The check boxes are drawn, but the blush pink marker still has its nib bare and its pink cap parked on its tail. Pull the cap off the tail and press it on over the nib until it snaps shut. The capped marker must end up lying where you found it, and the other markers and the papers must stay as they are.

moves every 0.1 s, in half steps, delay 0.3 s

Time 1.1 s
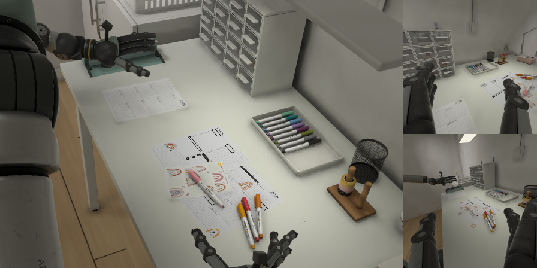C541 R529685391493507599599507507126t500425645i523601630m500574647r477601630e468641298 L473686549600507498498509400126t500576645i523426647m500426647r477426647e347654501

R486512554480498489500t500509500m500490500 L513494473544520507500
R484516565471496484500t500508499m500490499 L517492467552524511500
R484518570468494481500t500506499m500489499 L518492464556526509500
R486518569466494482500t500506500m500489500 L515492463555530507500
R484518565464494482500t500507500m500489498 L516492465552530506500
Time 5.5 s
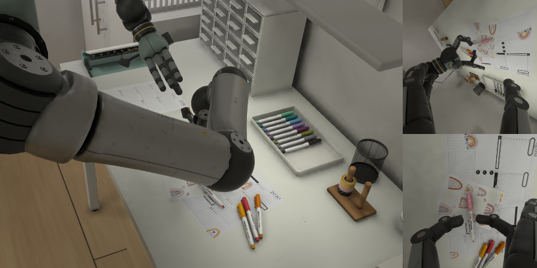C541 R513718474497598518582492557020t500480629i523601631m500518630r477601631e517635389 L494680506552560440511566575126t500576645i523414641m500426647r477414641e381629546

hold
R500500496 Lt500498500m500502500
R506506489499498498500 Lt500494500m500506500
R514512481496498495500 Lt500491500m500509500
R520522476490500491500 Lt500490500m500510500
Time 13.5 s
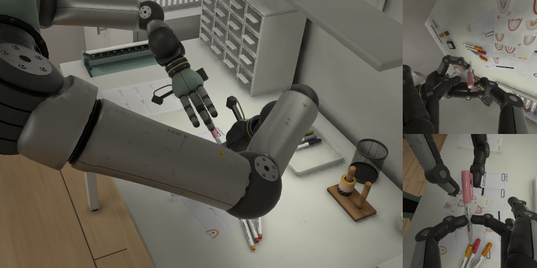C541 R527700469460579546575500566004t500487628i523578645m500509630r477578645e524629371 L517688479552560440511566575033t500527645i523397629m500476647r477397629e405646535

Lt500495500m500505500
Ri500504498r500504498 Lt500495500m500505500
Ri500513493r500513493 Lt500495500m500505500
Lt500495500m500505500
Ri500512493r500512492 Lt500495500m500505500
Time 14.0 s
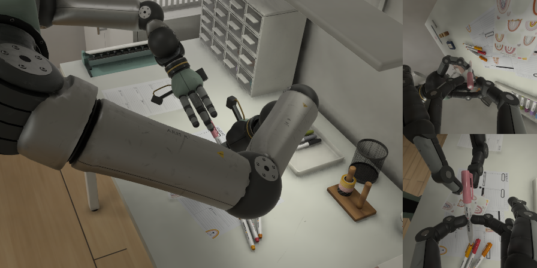C541 R527700469460579546575500566004t500487628i523578645m500509630r477578645e524629371 L517688479552560440511566575019t500520645i523397629m500483647r477397629e405646535

Ri500512492r500512492 Lt500498500m500501500
Ri500511492r500511491 Lt500494498i500502502m500511495r500502502
Ri500509493r500509493 Lt500487494i500506505m500523488r500506505
Ri500506495r500504496 Lt500479489m500533480
Rr500504496 Li500506505m500530482r500506505
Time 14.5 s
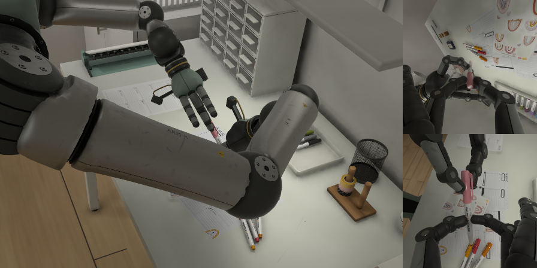C541 R527700469460579546575500566004t500487628i523593636m500509630r477594636e524629371 L517688479552560440511566575010t500515645i523397629m500487648r477397629e405646535

Li500506505m500531482r500506505
Lt500480490i500506505r500506505
Li500507505r500507505
hold
hold
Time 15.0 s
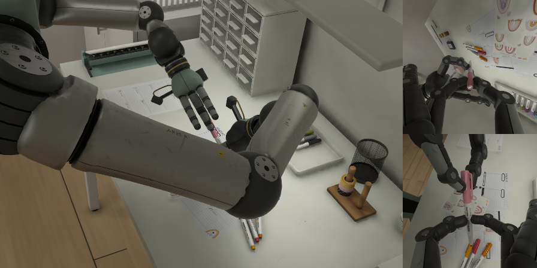C541 R527700470460579546575500566004t500487628i523603629m500509630r477600631e524629371 L517688479552560440511566575006t500513644i523404635m500490646r477404635e405646535

L496496502i500503502r500503502
L492492506
L486484512
L481478517
L475472523
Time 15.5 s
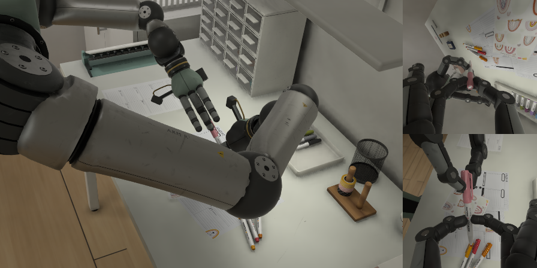C541 R526700470460579546575500566004t500487628i523603629m500509630r477600631e524629371 L516688479552560440511566575006t500513644i523412641m500490646r477412641e405646535

L470470528
R497498499504490494500 L470464532
R497498499512478486500 L467462535
R499498498519466479500 L467462535
R498498496525454472500 L468464533
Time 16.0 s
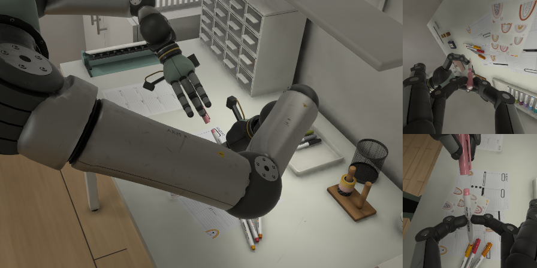C541 R527700469460580546575499566004t500487628i523603629m500509630r477600631e524629371 L510682486553560440511566575006t500513644i523413642m500490646r477413642e400642539

R498498496531438465500 L479474522
R499498498539424458500 L490488508
R499498498542418454500 L498496501
R501498497542420454500e512470504
R501498497542420454500 L499498498
